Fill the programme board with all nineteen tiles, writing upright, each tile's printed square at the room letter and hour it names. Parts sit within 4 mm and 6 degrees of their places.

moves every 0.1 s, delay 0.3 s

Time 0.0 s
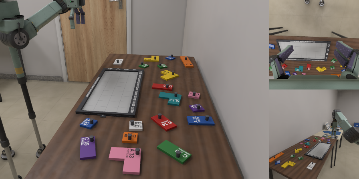C526 R426556543500600500507500600120e391535616

hold
B504499500
B513495499
B525491498
B537487497
B548483496
B555480495
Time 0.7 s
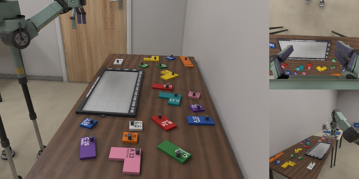C526 R429556542501600500507500600120e393535615

B558479495
B557480495
B555481495
B549482496
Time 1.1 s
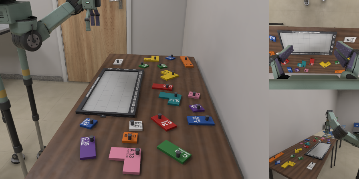C526 R453556529500600500509500600120e419535602

B541485497
B532489498
B519493498
B507498499
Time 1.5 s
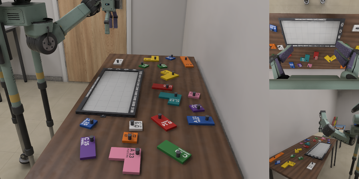C526 R472556518500600500510500600120e437535593

hold
hold
hold
hold
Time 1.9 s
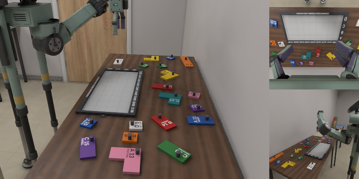C526 R479556514500600500510500599120e446535588

hold
R501500500500500500460
R505502500500501500460e499498500
R511506500500501500460e497495499
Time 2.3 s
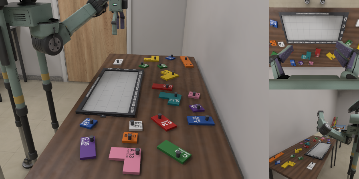C526 R479556515500600500510500599120e446535589

R521511499500502500460e500495497
R530517498500503500460e508502494
R535521499500504500460e515510493
R537524499500504500460
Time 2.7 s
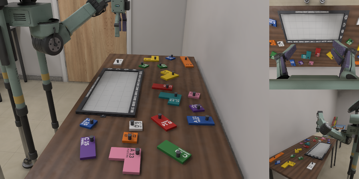C526 R482558515500600500511500599103e445534589

R537526498500504499460
R537529498500505499460
R537531499500505499466
R536532499500504499500
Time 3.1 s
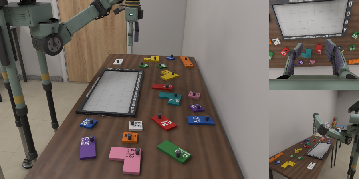C526 R499569514499600500518500598062e453539584

R536535498499504499500e512511491
R537538498499504499500e509504490
R537539499500504499500
R536540499500504499500
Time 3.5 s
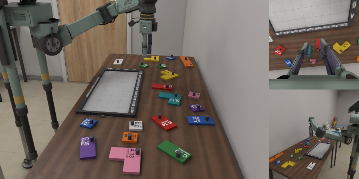C526 R513581514499600500524500597030e459545581

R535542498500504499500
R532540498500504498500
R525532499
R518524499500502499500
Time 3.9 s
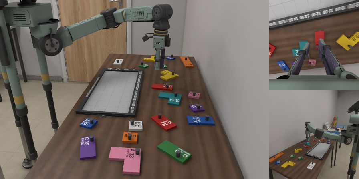C526 R531601513499600500531500595028e467553574

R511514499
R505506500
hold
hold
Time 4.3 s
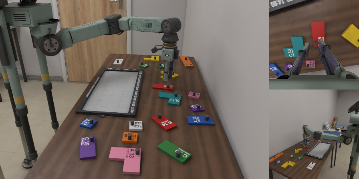C526 R540611513499600500534500594028e470559570

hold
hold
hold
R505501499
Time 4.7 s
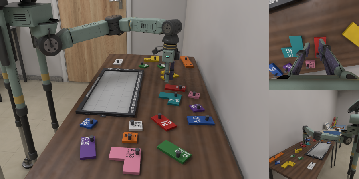C526 R540612513500600500534500594028e470559570

R513502498
R523503497
R530504497
R527503497
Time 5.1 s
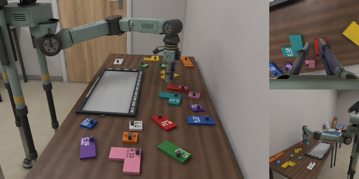C526 R541612513500600500534500594028e471559569

R520503498
R512505499
R505508500
R502511500
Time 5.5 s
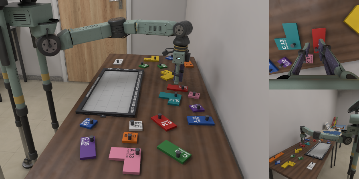C526 R553614511499600500534500594028e477561557

R501514500
R500512500
R500507500
R500503500
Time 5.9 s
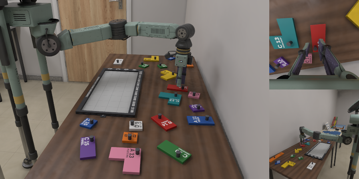C526 R555618511500600500534500594028e477563557

hold
hold
hold
R500495500
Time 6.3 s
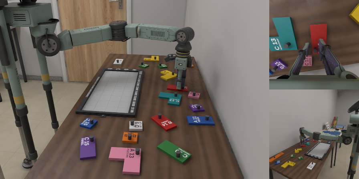C526 R555620511500600500534500594028e477564557

R500489500
R500485500
R500484500
R500487499
R500492499
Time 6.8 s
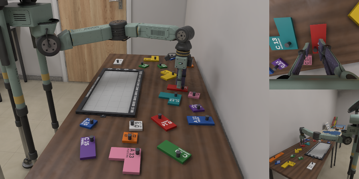C526 R555618511500600500534500594028e477563557

R500496500
hold
hold
hold
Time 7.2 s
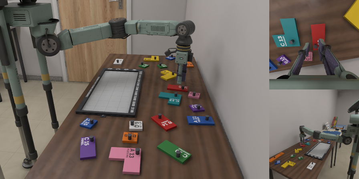C526 R555613511500600500534500594028e477560556

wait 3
R506502500
R511504500
R510508499
R506510499
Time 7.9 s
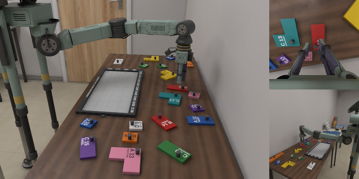C526 R555613511500600500534500594028e477560556

R503512500
R501514500
R500512500
R500508500
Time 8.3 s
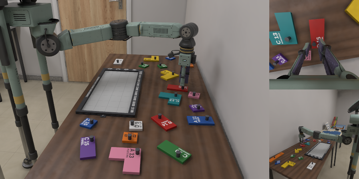C526 R559616511500600500534500594028e479562552

hold
R500501500
hold
hold
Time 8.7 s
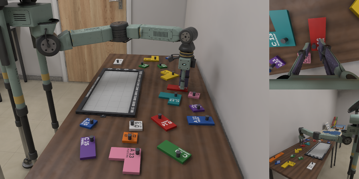C526 R559621511500600500534500594028e479564552

R500500500500500500472
hold
hold
hold
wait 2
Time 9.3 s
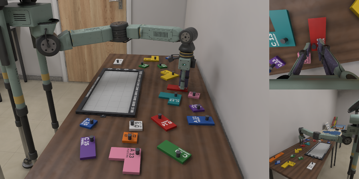C526 R559621511500600500534500594020e479564552

hold
hold
R500496500
R500490500
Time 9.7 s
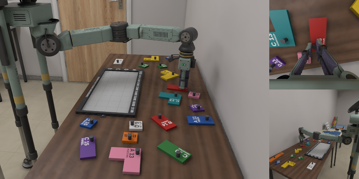C526 R559621511500600500534500594012e479564552

R500483500
R500478500
R496479499500498500500
R489484496500495500500
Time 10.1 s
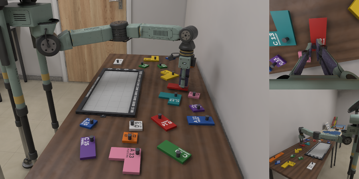C526 R559617511500600500534500594012e479562552

R476487492500489500500
R460491487500481501500
R449495484500476501500
R445498483499474501500
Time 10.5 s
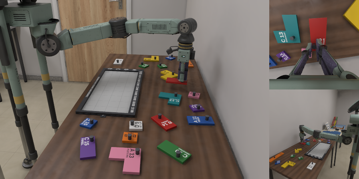C526 R556610510501600500528500596012e478559553

R443500482499473501500
R442500481499473502500
R442500481500473502500
R444500482500473502500
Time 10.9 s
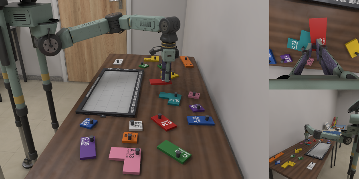C526 R531608502502600500488500599012e470555569

R445500482500473501500
R445500482499474501500
R444500481499474501500
R444499481500473501500
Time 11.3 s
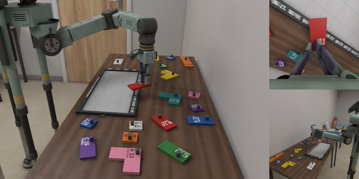C526 R509608495501600500454500589012e466551574

R443500481500473501500
R444502482499474501500e503496493
R444503482499474501500e507501490
R449504483500475502500e511505486
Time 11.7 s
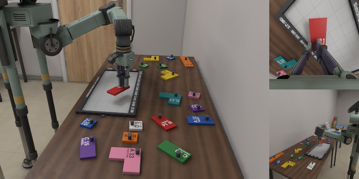C526 R482608486501600501420501560012e463543574

R456504485500479501500e513508484
R468504489499485501500
R479503492499490501500
R489501495500495501500
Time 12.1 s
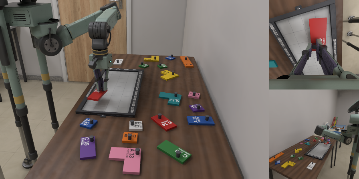C526 R461609479501600501405500530012e466543570

R496500498500498501500
hold
hold
R500500500
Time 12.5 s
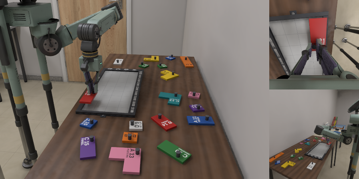C526 R453610476500600500402500518012e468543565

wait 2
R502501498500499500500
R504502497
R504502497500499500500
R503502498
R501505499
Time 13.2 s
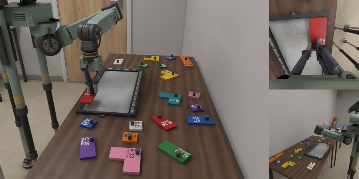C526 R454611476500600500401500517012e469543565

R500508499
R500511500
R500512500
R500511500
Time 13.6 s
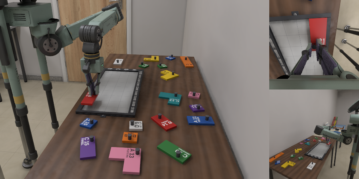C526 R455613475500600500401500516012e469544564

R500508500
R498506499
R497504498
R498503499
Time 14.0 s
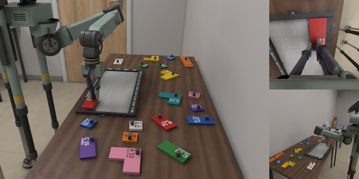C526 R455618475500600500401500516012e470546564

R499502500
hold
hold
hold
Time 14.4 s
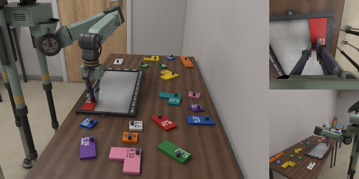C526 R454619475500600500401500516012e471546563

R500501500500500500516
hold
hold
hold
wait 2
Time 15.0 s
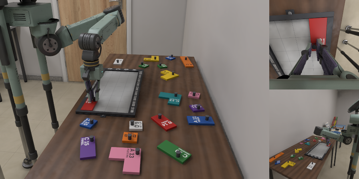C526 R454620475500600500401500516017e471546563

R500499500
R500495500
R500490500
R500486500
R501484499
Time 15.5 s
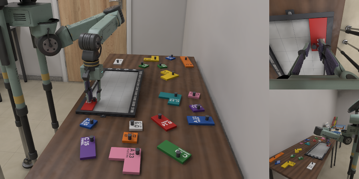C526 R454619475500600500401500516028e471546563

R504486494500501500500
R508490486500503500500
R516493471500507500500
R524495458500510500500
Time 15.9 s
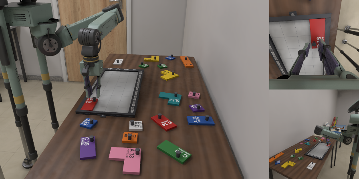C526 R454613474500600500401500516028e470544563

R528498452500511500500
R528500452500511499500
R528500450500512499500
R528500452500512499500
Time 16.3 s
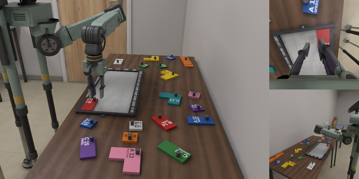C526 R461610463500600500403500526028e474544552

R529500451499512499500
R528501451499512499500
R528501451499512499500
R529501451499511499500
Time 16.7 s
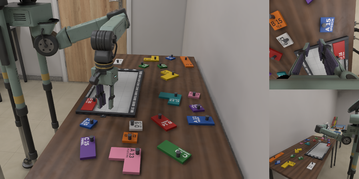C526 R475610439500600501410499544028e479548526

R528501452499511499500
R529503451499512499500
R528505453499511499500
R525506457499510499500
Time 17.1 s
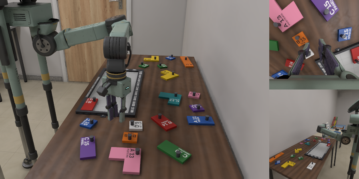C526 R487610418499600501419499559028e478552504

R520505466499508498500
R514505475499506498500
R509504487
R505502494
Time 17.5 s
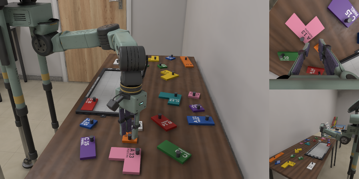C526 R497612400499600501429499570028e472557486

R502500498499501499500
hold
hold
hold
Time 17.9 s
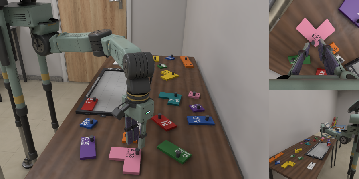C526 R502613393500600500433500574028e466559476

hold
R501505500
R501511500
R501515500
R501515500
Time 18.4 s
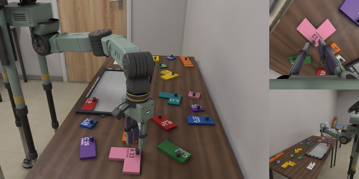C526 R502613393500600500433501574028e466559476

R501511500
R501507500
R500504500
hold
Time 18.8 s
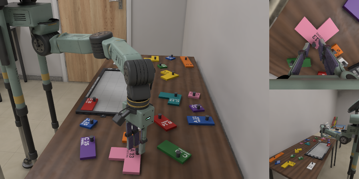C526 R502619393500600500433500574028e467562476

hold
R500500500500500500472
hold
hold
hold
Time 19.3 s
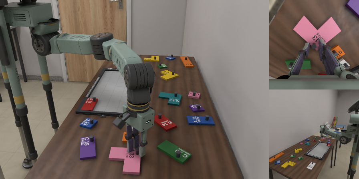C526 R502621393500600500433500574028e467563476

hold
hold
hold
hold
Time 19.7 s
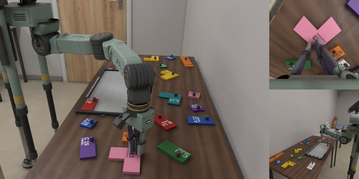C526 R502621393500600500433500574013e467563476

R500499500
R500493500
R500486500
R500480500
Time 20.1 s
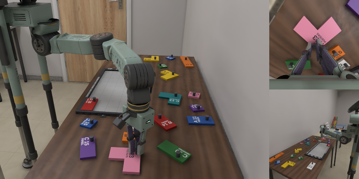C526 R502621393500600500433500574012e467563476

R500478501
R499481508
R498485518
R498490536
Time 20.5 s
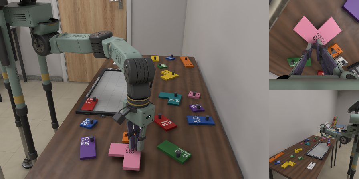C526 R502616393500600500433500574012e467560476

R497493553
R497496562
R496498562501501502500
R495500563
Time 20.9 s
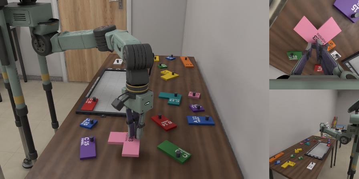C526 R501609404501600499433501574012e475554495

R496500563
R496500564
R496500564501501501500
R496500562
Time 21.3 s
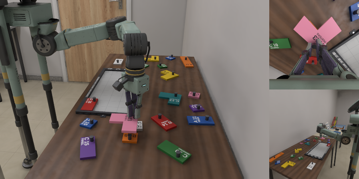C526 R499608431501600499434501575012e480551523

R496500562
R496500563
R496500564
R496501564
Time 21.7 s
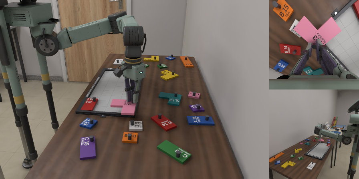C526 R497608459501600500435501576012e477550550

R496502563500501501500
R496503559
R496504554
R497504543
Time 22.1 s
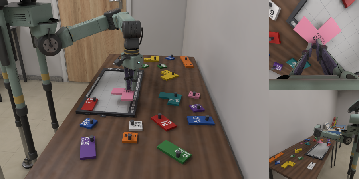C526 R495608486501600500435501576012e465551575

R498503531
R499502517
R500501507
R500501502
